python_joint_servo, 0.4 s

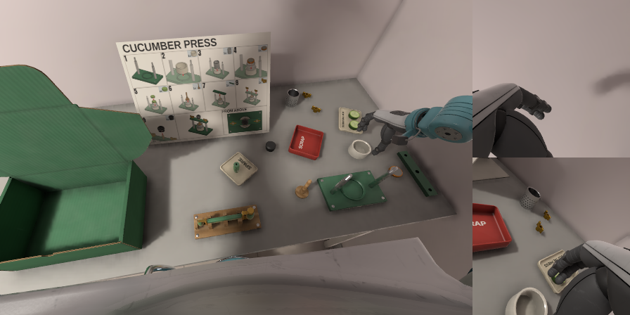R joints 92 87 -115 110 51 -32 46, 435 -446 77, -1 0 -100, 100 0 -1, 73, tips 15 3 124, 21 91 125, 4 90 125. L joints 111 12 -45 78 47 -94 35, 580 60 601, 42 -11 -90, -87 22 -44, 96, tips 15 12 123, 21 -106 124, 4 -106 125. Torso joints 340. Base. Camera 125 -9 560, 52 -6 -85, -12 -99 0
right.servo_j([1.604, 1.517, -2.007, 1.912, 0.889, -0.565, 0.796])
right.gripper.move(0.073)
right.move_thumb(0.015, 0.003, 0.124)
right.move_index(0.021, 0.091, 0.125)
right.move_middle(0.004, 0.090, 0.125)
left.servo_j([1.936, 0.212, -0.782, 1.361, 0.817, -1.647, 0.610])
left.gripper.move(0.096)
left.move_thumb(0.015, 0.012, 0.123)
left.move_index(0.021, -0.106, 0.124)
left.move_middle(0.004, -0.106, 0.125)
torso.move(0.340)
base.move(0.000, 0.000, 0.000)

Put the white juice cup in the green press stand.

right.servo_j([1.576, 1.494, -2.016, 1.884, 0.822, -0.536, 0.868])
right.move_middle(0.004, 0.091, 0.125)
